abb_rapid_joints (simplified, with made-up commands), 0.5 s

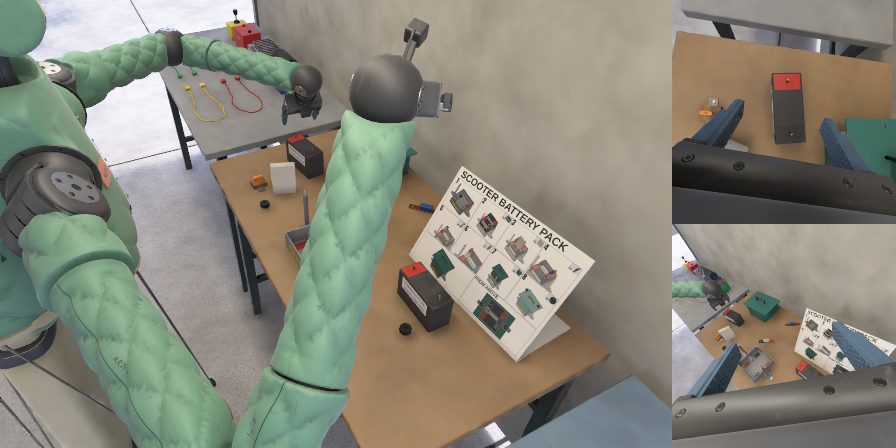R joints 45 74 -6 121 -74 69 -7, 638 -400 654, 60 64 -48, 75 -66 6, 110. L joints 75 52 -82 109 -122 113 136, 750 361 222, 5 53 -85, 99 -11 0, 92. Torso joints 809. Base. Camera 223 -990 1018, 33 68 -66, 90 -44 -1
T_ROB_R: MoveAbsJ [45.5,74.4,-5.8,121.3,-73.9,68.9,-7.0], v10, fine, tool0;
T_ROB_R: g_MoveTo 110.0;
T_ROB_L: MoveAbsJ [75.0,52.1,-82.3,108.7,-122.0,112.8,135.9], v10, fine, tool0;
T_ROB_L: g_MoveTo 92.0;
Set_torso [808.8];
Set_base [0.0,0.0,0.0];

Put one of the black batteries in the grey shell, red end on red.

T_ROB_R: MoveAbsJ [45.4,74.5,-5.7,121.3,-73.8,68.9,-7.0], v10, fine, tool0;
T_ROB_L: MoveAbsJ [73.6,50.6,-86.0,99.7,-117.1,106.5,146.5], v200, fine, tool0;
Set_base [0.1,-0.1,0.0];
